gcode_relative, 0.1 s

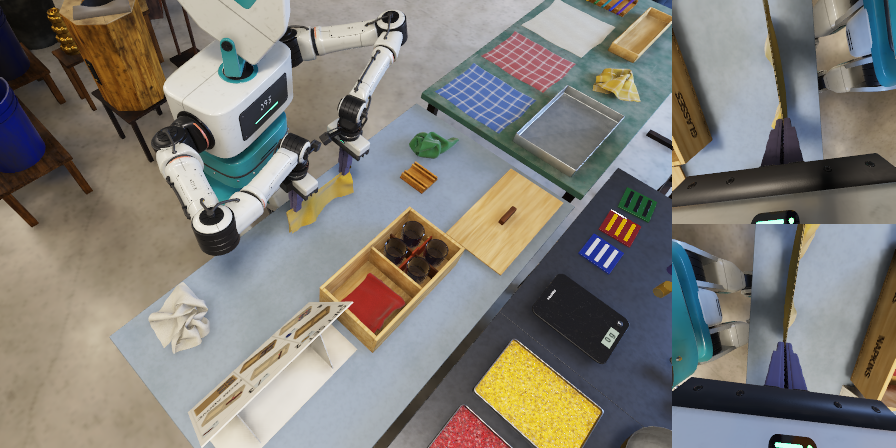R 294 -89 138, -4 1 -100, 97 -23 -5, 2. L 340 109 135, -4 1 -100, -97 23 4, 2. Base. Camera 757 -686 1211, -26 48 -84, 85 53 4

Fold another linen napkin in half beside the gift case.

T1 G91 G1 X4.9 Y-0.8 Z-5.9 A0.0 B0.3 C0.0 S1.6
T2 G91 G1 X4.5 Y-0.9 Z-5.8 A0.0 B0.4 C0.0 S0.0
